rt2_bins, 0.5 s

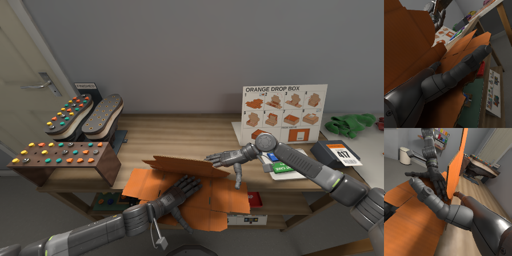R 400 -132 830, -18 18 -97, 13 98 16, 96, tips 120 32 42, 26 138 102, 3 153 103, -18 144 98, -39 125 83. L 323 35 749, 25 -28 -93, -60 70 -38, 96, tips 124 -27 32, 28 -145 94, 5 -155 100, -20 -146 96, -40 -128 78. Base. Head 0 42. Camera 86 0 1407, 73 0 -69, 0 -100 0

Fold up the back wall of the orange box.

0 148 128 124 139 112 126 0 128 128 128 131 131 126 128 130 125 128 128 128 128 128 128 128 128 128 128 128 128 9 128 128 128 126 133 134 126 129 130 135 128 128 128 131 133 128 128 128 128 128
